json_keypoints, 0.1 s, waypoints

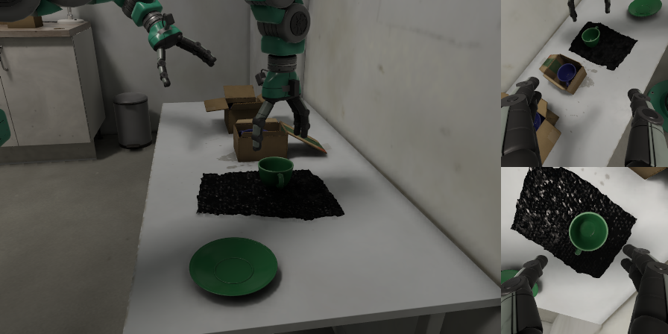R 756 136 141, 1 0 -100, 87 49 1, 112, tips 0 -65 146, 12 64 147, -12 64 147. L 566 421 236, 52 -48 -70, -82 -50 -27, 126, tips 0 75 145, 12 -74 147, -12 -74 147. Camera 564 -649 447, 14 89 -43, 99 -16 1
{"right": {"points": [754.8, 135.9, 261.1, 698.9, 103.4, 140.4, 813.6, 168.3, 141.7], "thumb": [0.0, -65.0, 145.7], "index": [11.5, 63.8, 146.5], "middle": [-11.5, 63.8, 146.5]}, "left": {"points": [502.8, 478.1, 320.2, 505.7, 384.0, 215.9, 625.7, 457.4, 255.5], "thumb": [0.0, 75.2, 145.4], "index": [11.5, -74.1, 146.5], "middle": [-11.5, -74.1, 146.5]}}

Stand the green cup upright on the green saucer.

{"right": {"points": [752.1, 158.0, 256.8, 694.2, 130.9, 135.8, 813.1, 186.4, 137.7], "thumb": [0.0, -65.1, 145.7], "index": [11.5, 64.0, 147.1], "middle": [-11.5, 64.0, 147.1]}, "left": {"points": [495.9, 491.2, 315.9, 496.6, 396.0, 212.5, 619.9, 460.2, 257.5]}}
